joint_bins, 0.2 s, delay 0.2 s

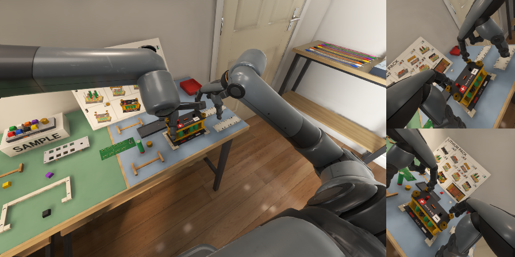R joints 13 56 -1 131 58 -85 18, 519 -264 128, 1 1 -100, 93 38 2, 91, tips 17 -5 123, 29 101 125, 6 103 125, -13 40 67. L joints 108 36 -89 98 -107 67 -101, 496 -113 127, 1 1 -100, -98 22 -1, 90, tips 17 5 123, 28 -98 125, 6 -104 125, -13 -40 66. Torso joints 550. Base. Camera 123 -32 504, 63 -27 -73, -40 -92 0

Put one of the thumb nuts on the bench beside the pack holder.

132 127 121 127 121 126 138 137 128 136 128 127 121 128 128 121 128 128 128 128 122 133 130 126 133 112 96 131 128 119 128 127 134 128 128 135 128 128 128 128 128 128 128 128
